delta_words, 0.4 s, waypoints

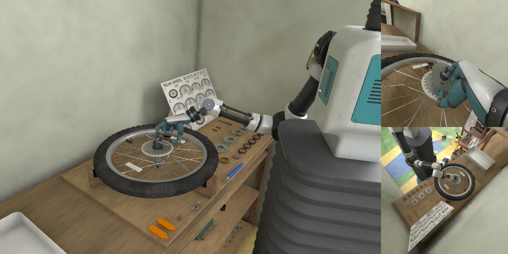R -78 549 955, -34 87 -36, -94 -34 7, 24, tips 16 20 108, 17 72 108, 6 45 63, -10 43 56, -22 42 51. Base. Camera 1477, 2 45 89, 100 -4 0

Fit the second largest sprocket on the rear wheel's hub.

R up 6 open 2t500499499i500504500m500499505r500498503l501498502 B500500500
